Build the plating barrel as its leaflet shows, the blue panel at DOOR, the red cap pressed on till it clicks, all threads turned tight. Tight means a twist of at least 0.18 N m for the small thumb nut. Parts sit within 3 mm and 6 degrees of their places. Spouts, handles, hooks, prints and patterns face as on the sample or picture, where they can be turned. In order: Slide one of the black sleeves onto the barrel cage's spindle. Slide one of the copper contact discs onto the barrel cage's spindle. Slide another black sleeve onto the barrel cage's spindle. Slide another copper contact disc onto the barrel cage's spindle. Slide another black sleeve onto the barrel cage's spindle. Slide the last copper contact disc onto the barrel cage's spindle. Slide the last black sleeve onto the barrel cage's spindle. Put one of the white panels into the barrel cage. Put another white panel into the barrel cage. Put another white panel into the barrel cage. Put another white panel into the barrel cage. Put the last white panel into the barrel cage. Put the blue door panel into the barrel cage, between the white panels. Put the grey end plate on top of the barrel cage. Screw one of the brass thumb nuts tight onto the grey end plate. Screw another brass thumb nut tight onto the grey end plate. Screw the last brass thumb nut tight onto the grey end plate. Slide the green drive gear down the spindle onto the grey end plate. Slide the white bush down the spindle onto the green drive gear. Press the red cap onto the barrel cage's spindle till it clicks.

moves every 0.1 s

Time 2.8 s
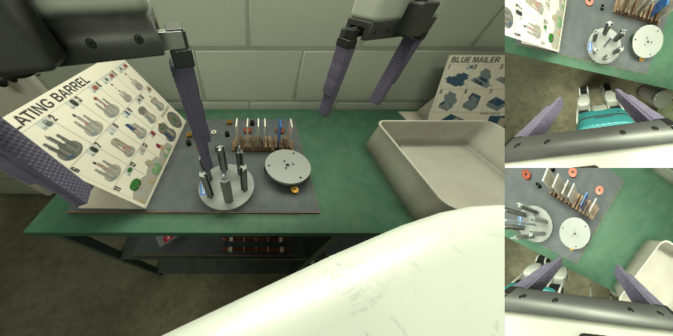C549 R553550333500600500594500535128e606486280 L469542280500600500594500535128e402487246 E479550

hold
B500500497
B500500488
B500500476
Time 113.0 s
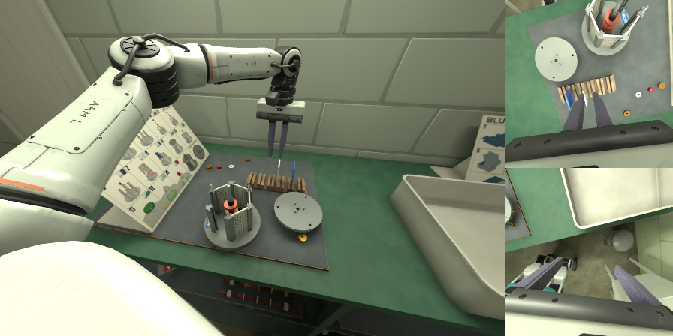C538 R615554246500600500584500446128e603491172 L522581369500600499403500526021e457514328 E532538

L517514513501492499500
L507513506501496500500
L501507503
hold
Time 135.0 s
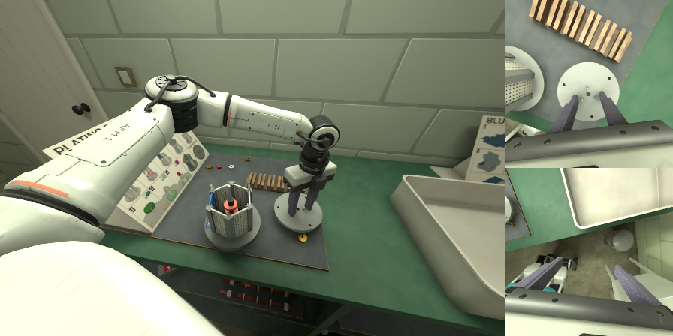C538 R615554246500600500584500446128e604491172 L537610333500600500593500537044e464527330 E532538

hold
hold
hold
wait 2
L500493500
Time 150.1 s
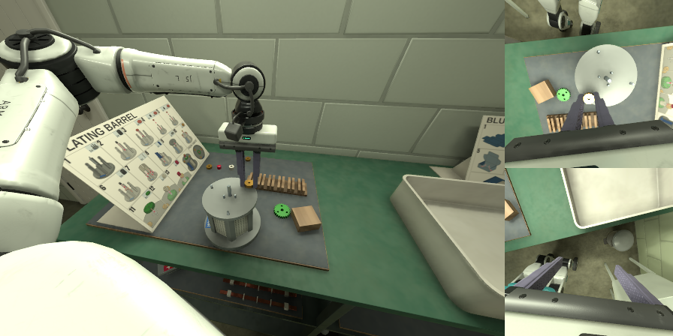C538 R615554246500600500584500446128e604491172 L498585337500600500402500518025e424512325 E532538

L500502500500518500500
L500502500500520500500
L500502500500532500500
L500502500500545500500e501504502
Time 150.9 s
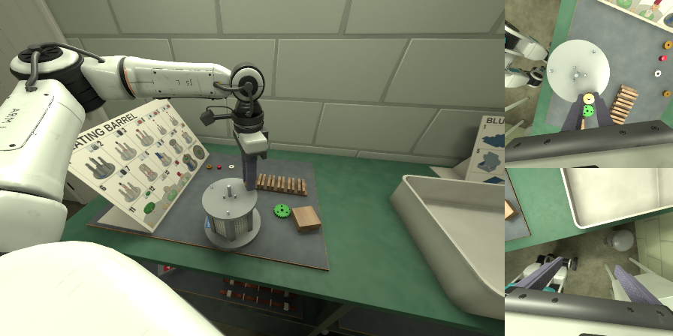C538 R615554246500600500584500446128e604491172 L498586337500600500481500598025e423516326 E532538

L500502500500552500500
L500502500500550500500
L500502500500538500500e501502501
L500502500500525500500
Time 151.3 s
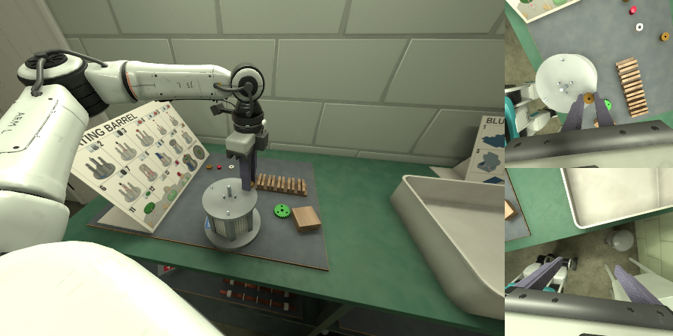C538 R615554246500600500584500446128e604491172 L498586337500600500543500590025e423518327 E532538

L500502500500519500500
L500502500500518500500
L500502500500518500500
L500502500500520500500
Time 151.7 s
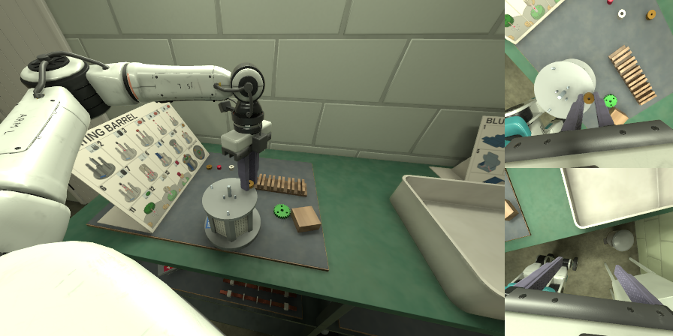C538 R615554246500600500584500446128e604491172 L498586337500600500566500575025e423519327 E532538

L500502500500532500500
L500502500500545500500e500502500
L500502500500551500500
L500502500501552500500
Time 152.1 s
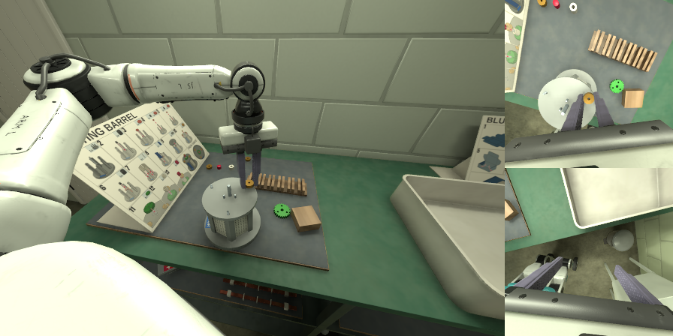C538 R615554246500600500584500446128e604491172 L498585337500600500598500518025e423520327 E532538

L500502500500552500500
L500502500500552500500e500503501
L500502500500552500500
L500502500500552500500
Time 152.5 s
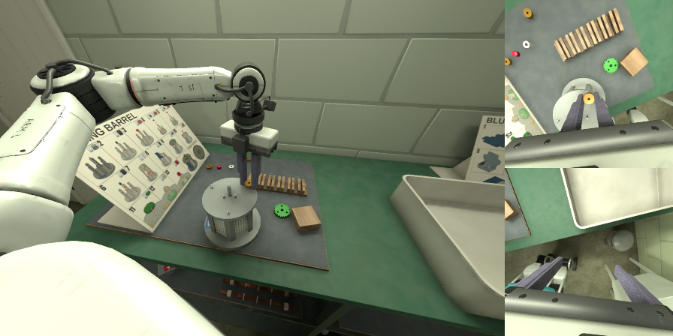C538 R615554246500600500584500446128e604491172 L498586337500600500582500443025e423522328 E532538

L500502500500552500500
L500502500500549500500e498501500
L500502500500531500500
hold
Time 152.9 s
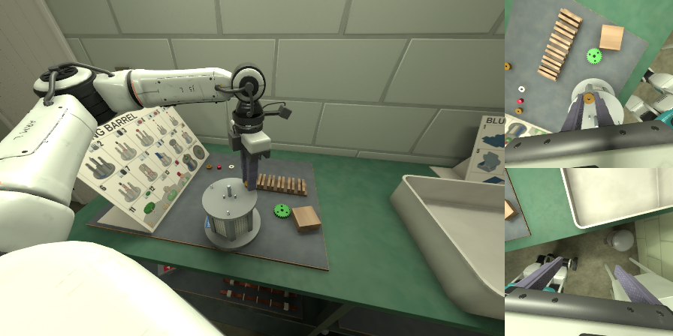C538 R615554246500600500584500446128e604491172 L498586337500600500539500408025e424523328 E532538

hold
hold
L500500500
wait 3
L500500500500500500510
L500500500500500500509
hold
hold
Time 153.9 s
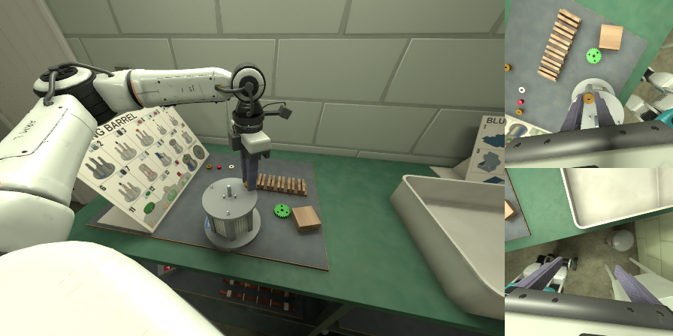C538 R615554246500600500584500446128e604491172 L498586337500600500539500408034e424523328 E532538

hold
hold
L500501500500492500500
L500501500500472500500
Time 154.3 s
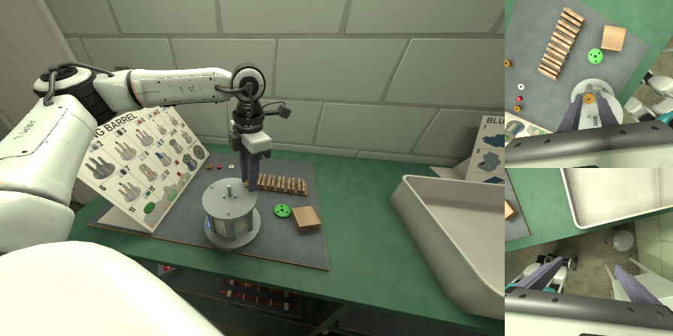C538 R615554246500600500584500446128e604491172 L498586337500600500549500413034e424523328 E532538

L500501500500456500500
L500501500500450499500e499495498
L500501500500449499500
L499500500500449500500
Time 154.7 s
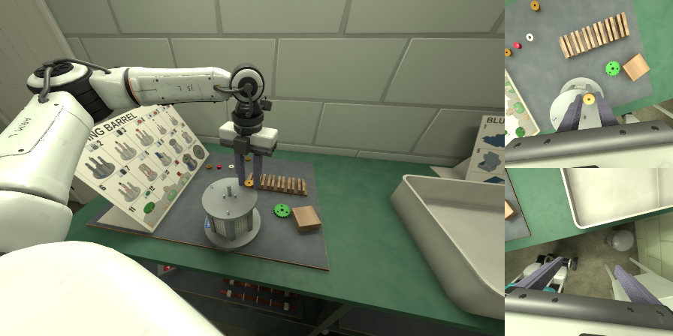C538 R615554246500600500584500446128e604491172 L498586337500600500592500461034e423521328 E532538

L500500500500449500500
L500500500500449500500e501494499
L500500500500449500500
L500500500500449500500
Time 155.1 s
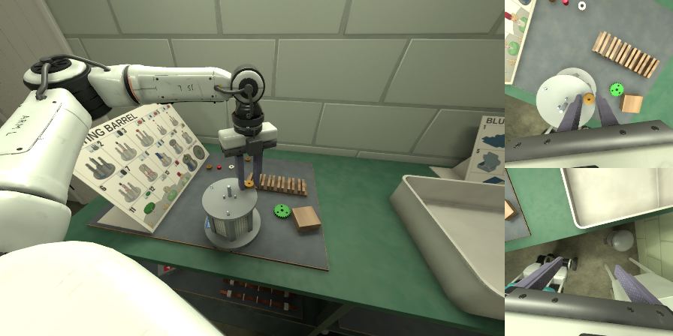C538 R615554246500600500584500446128e604491172 L498587337500600500593500537034e423520327 E532538

L500500500500449500500
L500500500500449500500e500493498
L500500500500449500500
L501499500500449499500
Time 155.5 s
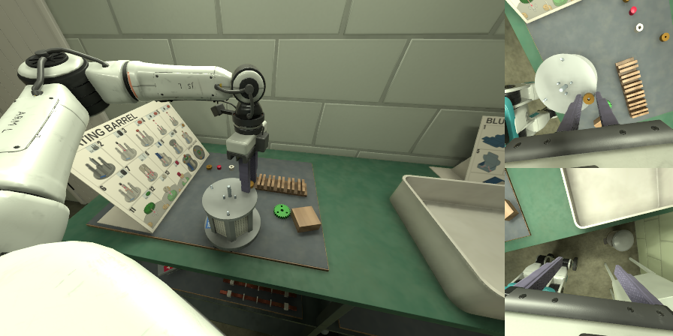C538 R615554246500600500584500446128e604491172 L498587337500600500530500595034e423518327 E532538

L500500500500449499500
L500500500500449500500e501494498
L500500500500448500500
L500500500500448500500
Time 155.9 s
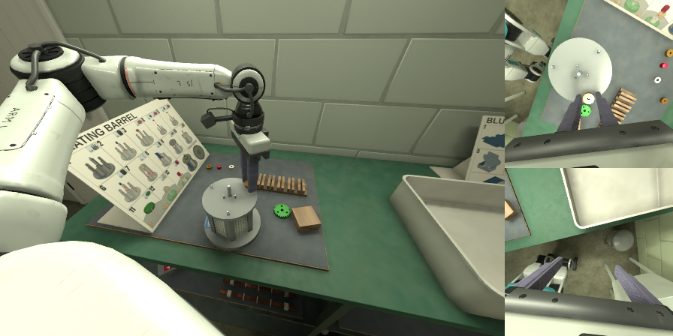C538 R615554246500600500584500446128e604491172 L498586337500600500462500593034e423516326 E532538

L499500499500449500500e501494498
L500500500500449500500
L501500500500449500500e501492497
L500500500500449500500
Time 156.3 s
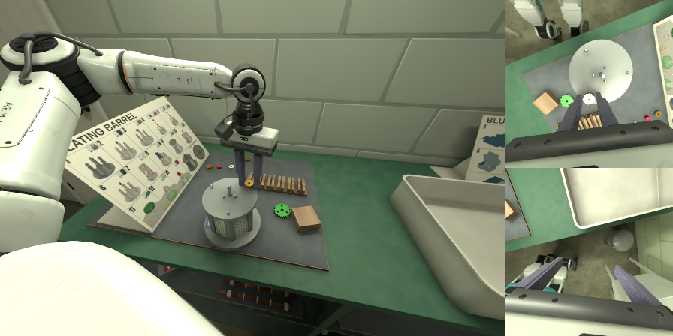C538 R615554246500600500584500446128e604491172 L498586337500600500404500530034e424513325 E532538

L500500500500449500500
L500500500500449500500
L500500500500457500500e501492497
L500500500500477500500
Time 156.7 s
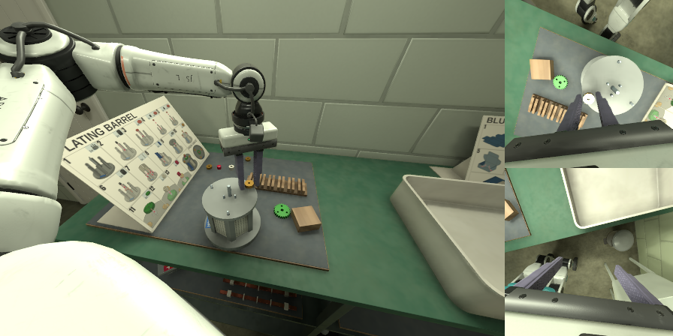C538 R615554246500600500584500446128e604491172 L498586337500600500407500463034e424510324 E532538

hold
hold
L500500500500500500466
L500500500
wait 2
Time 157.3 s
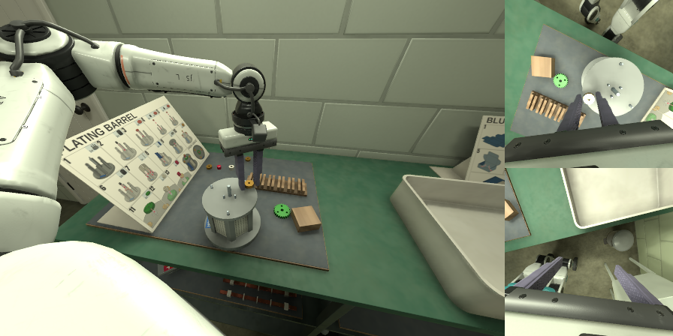C538 R615554246500600500584500446128e604491172 L498586337500600500408500461034e424510324 E532538

hold
hold
L500500500500509500500
L500500500500529500500
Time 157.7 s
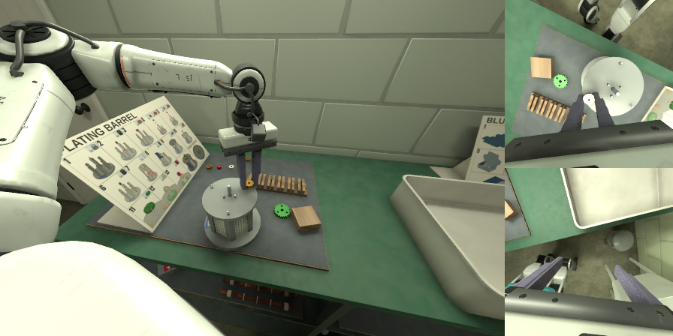C538 R615554246500600500584500446128e604491172 L498586337500600500406500466025e424510324 E532538

L500500500500545500500
L500500500500551500500
L500500500500552500500e499505502
L500500500500552500500
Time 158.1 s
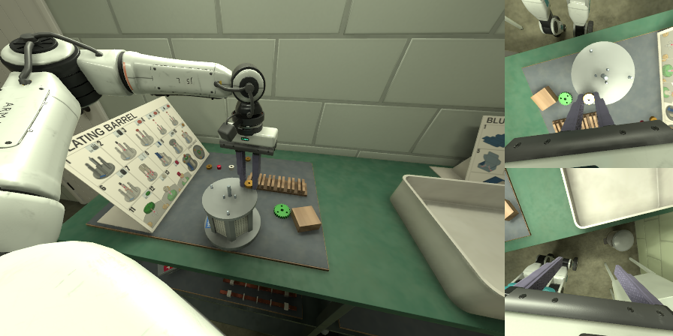C538 R615554246500600500584500446128e604491172 L498586337500600500404500529025e424513325 E532538

L500500500500552500500
L500500500500552500500e498504501
L500500500500552500500
L500500500500552500500
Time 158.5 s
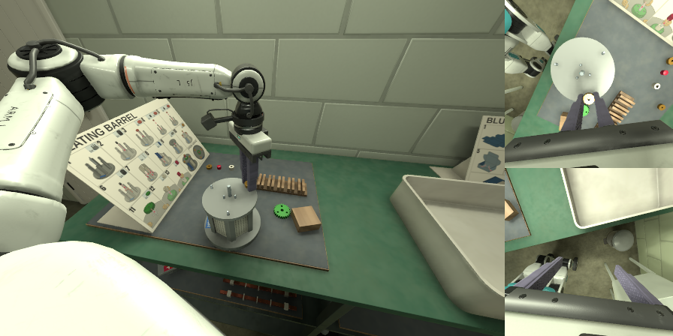C538 R615554246500600500584500446128e604491172 L498586337500600500463500593025e423516326 E532538

L500500500500552500500
L500500500500552500500e500504501
L500500500500552500500
L500500500500552500500
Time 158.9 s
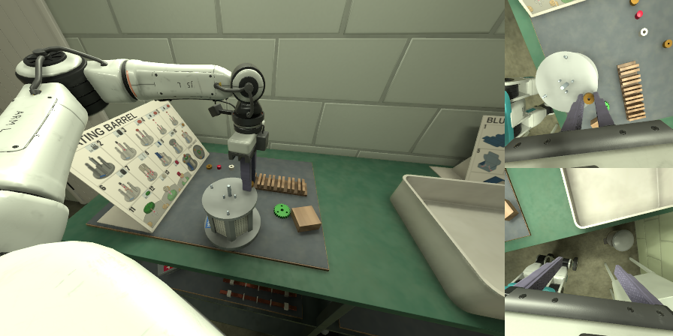C538 R615554246500600500584500446128e604491172 L498586337500600500541500591025e423518327 E532538

L500500500500552500500e499503501
L500500500500552500500
L500500500500553500500
L500500500500552500500
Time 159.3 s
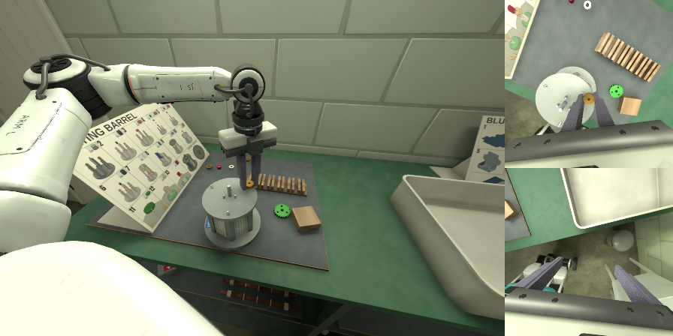C538 R615554246500600500584500446128e604491172 L498586337500600500594500534025e423520327 E532538

L500500500500552500500e500503501
L500500500500552500500
L500500500500552500500
L500500500500552500500e499502500
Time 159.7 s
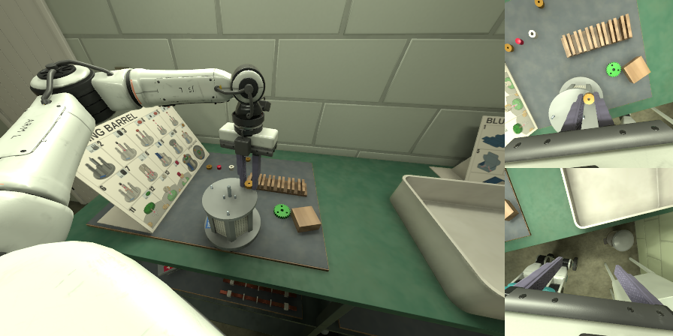C538 R615554246500600500584500446128e604491172 L498587337500600500590500457025e423523328 E532538

L500500500500552500500
L500500500500552500500
L500500500500544500500
L500500500500524500500
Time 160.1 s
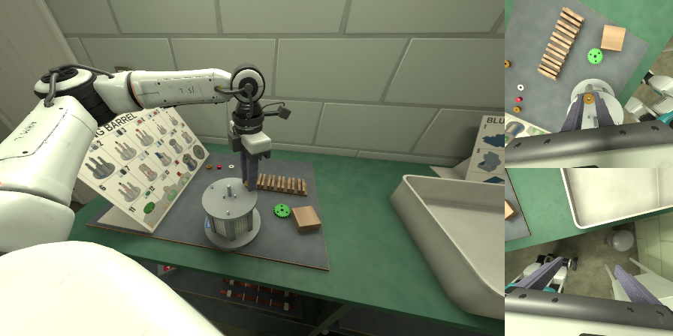C538 R615554246500600500584500446128e604491172 L498586337500600500536500407025e423524328 E532538

hold
hold
L500500500500500500510
L500500500500500500509
hold
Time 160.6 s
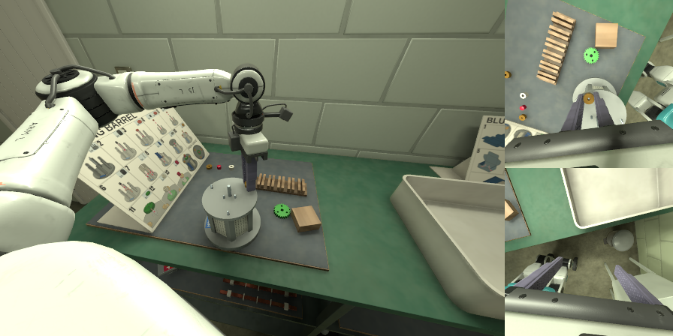C538 R615554246500600500584500446128e604491172 L498586337500600500531500405025e423524328 E532538

hold
L500500500500498500500
L500500500500482500500
L500500500500462500500e500495499
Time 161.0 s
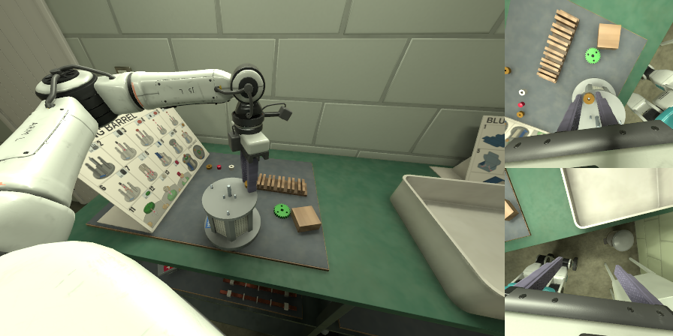C538 R615554246500600500584500446128e604491172 L498586337500600500541500409034e423524328 E532538

L500500500500451500500
L500500500500449500500
L500500500500449500500e498494498
L500500500500449500500
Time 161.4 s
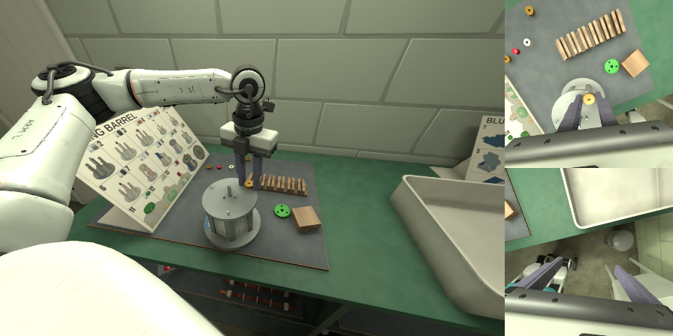C538 R615554246500600500584500446128e604491172 L498587337500600500593500463034e423522328 E532538

L500500499500449500500
L500500500500449499500
L500500500500449499500e499495498
L500500500500449500500
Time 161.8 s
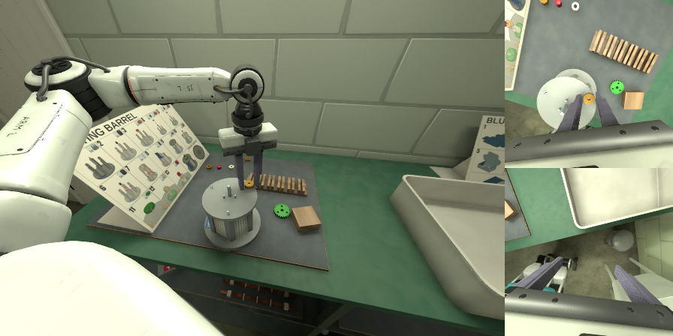C538 R615554246500600500584500446128e604491172 L498586337500600500595500530034e423520327 E532538

L500500500500449500500
L500500500500449500500
L500500500500449500500e500493498
L500500500500449500500
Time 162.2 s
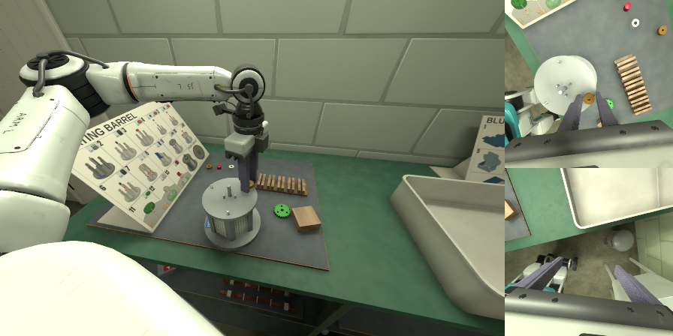C538 R615554246500600500584500446128e604491172 L498586337500600500537500593034e423518327 E532538

L500500500500449500500
L500500500500449500500
L500500500500449499500e501494498
L500500500500449499500
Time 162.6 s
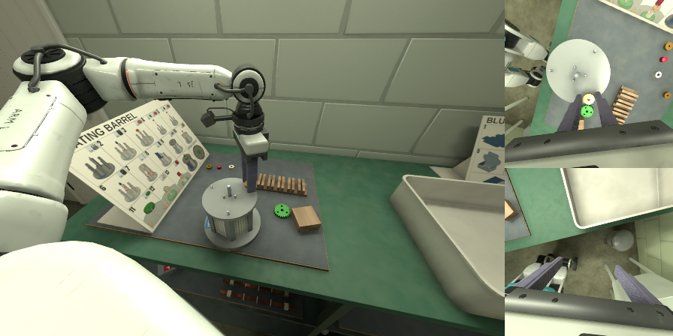C538 R615554246500600500584500446128e604491172 L498586337500600500470500595034e423516326 E532538

L500500500500449500500
L500500500500448500500e503493498
L500500500500448500500
L500499500500449500500
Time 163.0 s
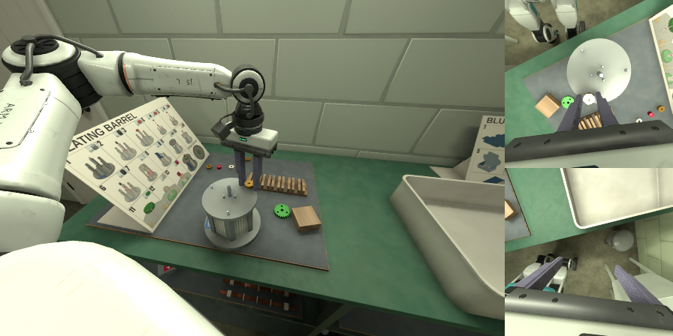C538 R615554246500600500584500446128e604491172 L498586337500600500407500537034e424513325 E532538

L500500500500449500500e502492497
L500500500500451500500
L500500500500467500500
L500500500500487500500
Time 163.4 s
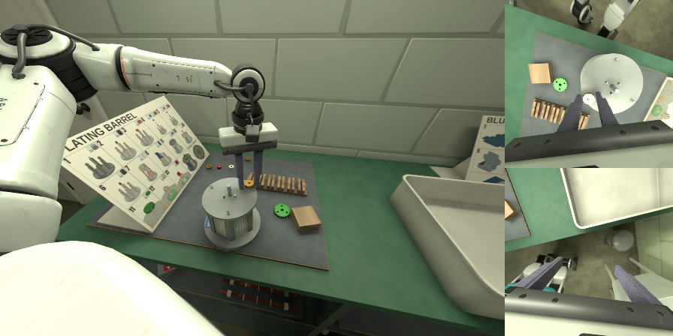C538 R615554246500600500584500446128e604491172 L498586337500600500404500471034e424511324 E532538

hold
L500500500500500500466
hold
hold
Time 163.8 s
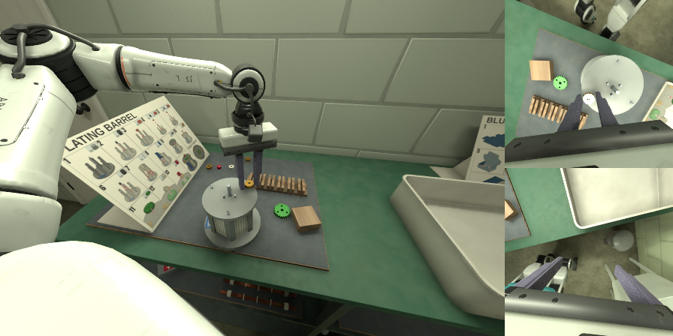C538 R615554246500600500584500446128e604491172 L498586337500600500405500469026e424511324 E532538

hold
L500500500500502500500
L500500500500518500500
L500500500500538500500
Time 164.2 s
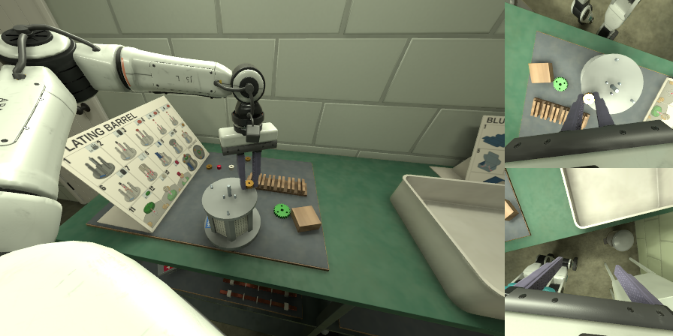C538 R615554246500600500584500446128e604491172 L498586337500600500402500480025e424511324 E532538

L500500500500549500500e500504502
L500500500500551500500
L500500500500551500500
L500500500500551500500
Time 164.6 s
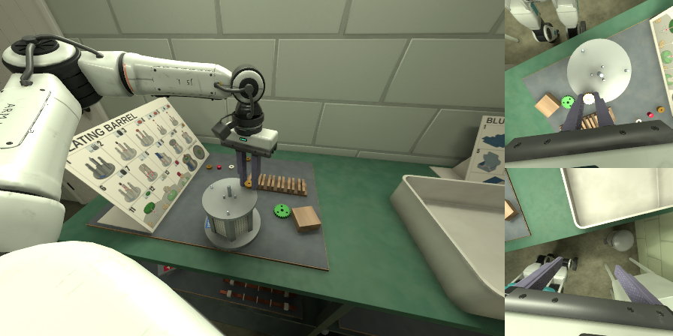C538 R615554246500600500584500446128e604491172 L498587337500600500415500553025e424514325 E532538

L500500500500551500500e500503501
L500500500500551500500
L500500500500551500500
L500500500500551500500
